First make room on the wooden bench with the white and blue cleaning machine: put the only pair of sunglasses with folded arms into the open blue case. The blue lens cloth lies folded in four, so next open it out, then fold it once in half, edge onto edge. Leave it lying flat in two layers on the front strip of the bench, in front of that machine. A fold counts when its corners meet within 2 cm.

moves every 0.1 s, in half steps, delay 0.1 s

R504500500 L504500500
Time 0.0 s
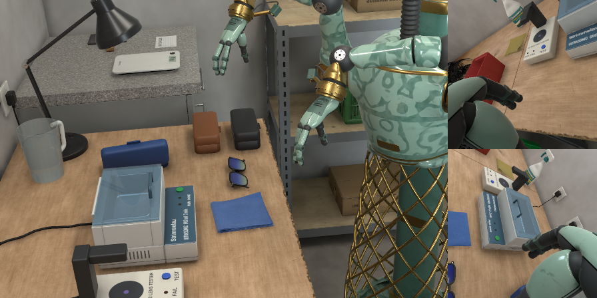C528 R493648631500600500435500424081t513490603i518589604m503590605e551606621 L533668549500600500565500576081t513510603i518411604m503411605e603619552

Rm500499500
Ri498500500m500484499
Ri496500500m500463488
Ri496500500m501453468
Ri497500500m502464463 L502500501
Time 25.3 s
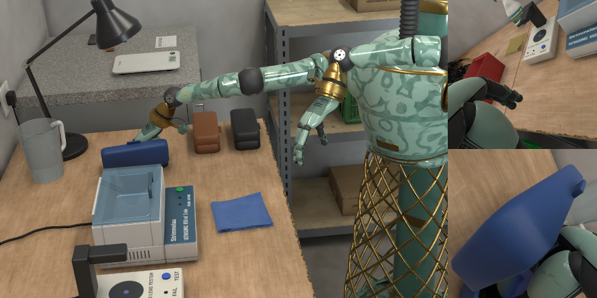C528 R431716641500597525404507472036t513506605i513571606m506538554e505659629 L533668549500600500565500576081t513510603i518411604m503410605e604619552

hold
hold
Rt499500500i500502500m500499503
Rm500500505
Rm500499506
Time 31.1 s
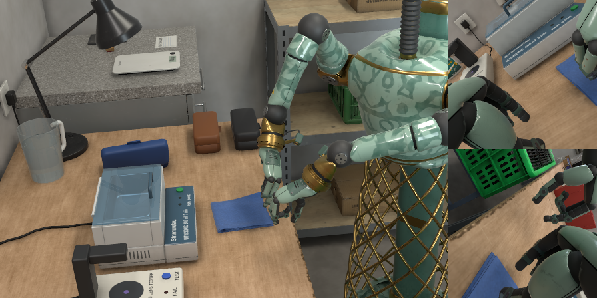C528 R508709567468595496511499401015t513520604i513559605m506536563e542619606 L518704540490598516597507521015t513480604i513442605m505463563e599651536

R510518475501494503500e486522488
R505510487e487514495
R505504496
hold
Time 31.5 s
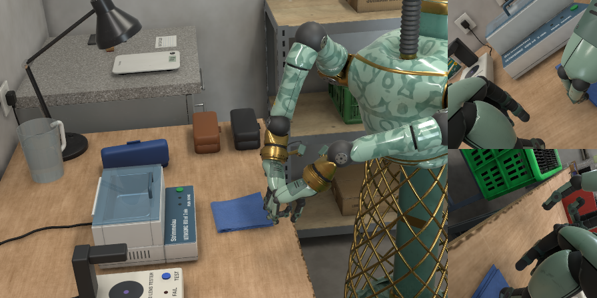C528 R509713562466594496514501401015t513520604i513559605m506536563e540623603 L518704540490598516597507521015t513480604i513442605m505463563e599651536

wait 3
R501500503
R498502503 L506500506
R496502502
R499500502 L505498503
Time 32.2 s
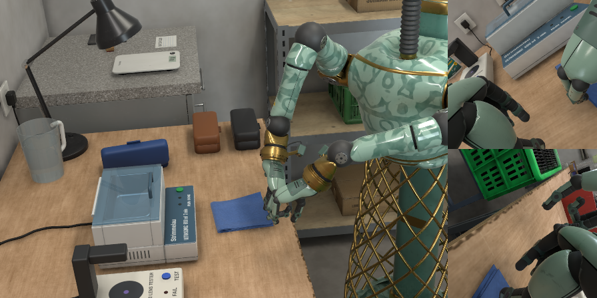C528 R509713562466594495514500401015t513520604i513559605m506536563e539624603 L518704541490598516597507521015t513480604i513442605m505463563e599651536

hold
hold
R503508502502498501500
R503516502504498500500
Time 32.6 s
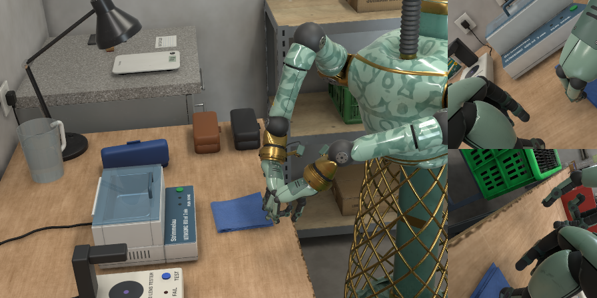C528 R509713562466594496514500401015t513520604i513559605m506536563e539624604 L518704541490598516597507521015t513480604i513442605m505463563e600650536

R503520502504500500500
R504522500504500500500
R502516501
R502508501
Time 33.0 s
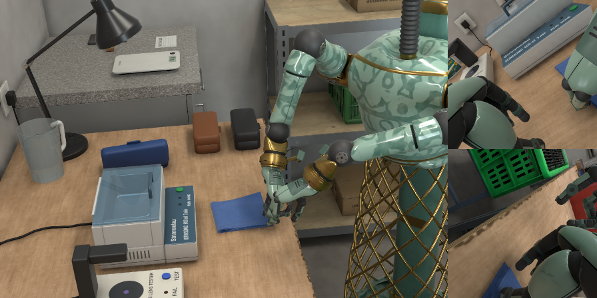C528 R509718562466594499515504401015t513520604i513559605m506536563e539627601 L518704541490598516597507521015t513480604i513442605m505463563e600650536

R503504502
hold
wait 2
Rt500504500i500496500
hold
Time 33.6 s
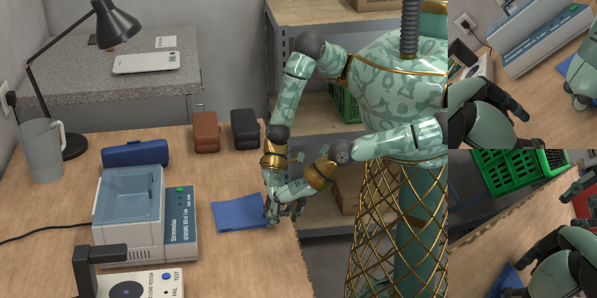C528 R509718562466594499515504401015t513520604i513559605m506536563e539628601 L518704541490598516597507521015t513480604i513442605m505463563e600650536

Rt500504500
Rt501500500i499500500
Rt500503499i500497499m500500498
Rm500500497
hold
Rm500500497
Ri500499500
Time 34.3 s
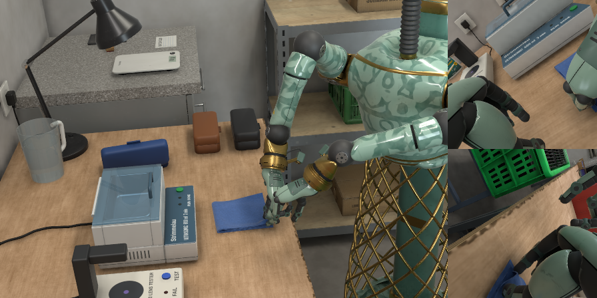C528 R509718562466594499515504401006t512526603i513552604m506537560e539628601 L518704541490598516597507521015t513480604i513442605m505463563e600650536

Rm500500498
Rt501501500
R502496501t501502500m500500499
R502492501
R503492502
R502496504i500499500
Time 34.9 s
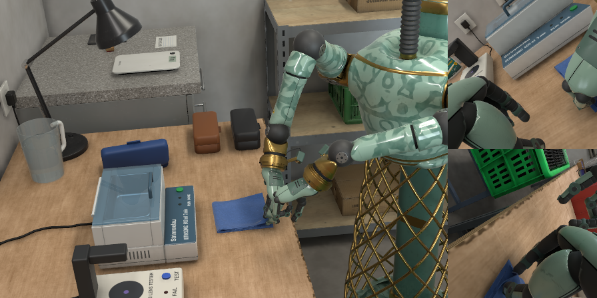C528 R509718562466594499515504401004t513527603i513552604m506537557e539627601 L518704541490598516597507521015t513480604i513442605m505463563e600650536

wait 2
Rt500501500
Rt500503500i500497500m500500499
Rm500501498
Rt500503499i501496499
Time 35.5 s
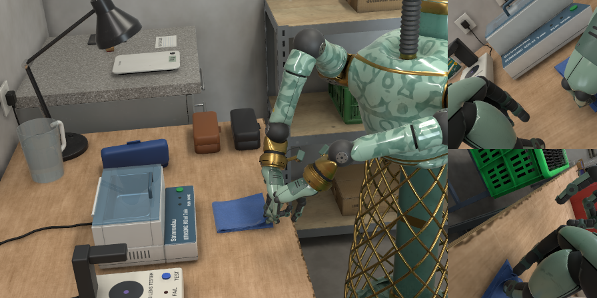C528 R509717562466594499515504401001t513530603i513549604m506537556e539626602 L518704541490598516597507521015t513480604i513442605m505463563e600650536

Rt500503499i501497499
Rt500503499i500497499m500500499
Rt500502500
hold
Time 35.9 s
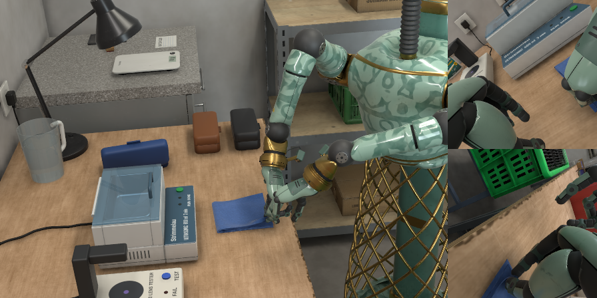C528 R509717562466594499515504401000t513532603i514546603m506537555e539626602 L518704541490598516597507521015t513480604i513442605m505463563e600650536

Ri500499500
hold
Rt500502500
Ri500498500
R502498501
R501494503t500502499i500497499
R499488506497500501500t500503499
R495484509496502500500 L502500504
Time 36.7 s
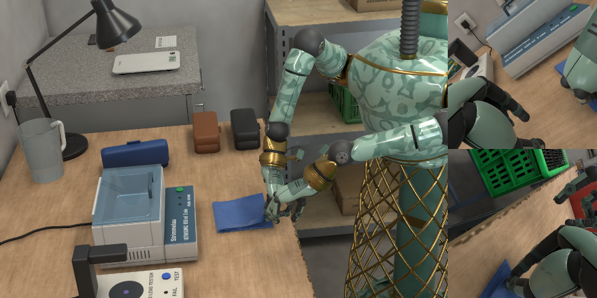C528 R508716563466594498515504401000t513533603i514545604m506537555e538626602 L518704541490598516597507521015t513480604i513442605m505463563e600650536

R490478513495504497500 L498500508498500499500
R487476515496508491500 L490502517498502496500
R480476518499514486500e448486551 L480506527497502494500
R474476522501518482500 L470508536493504492500
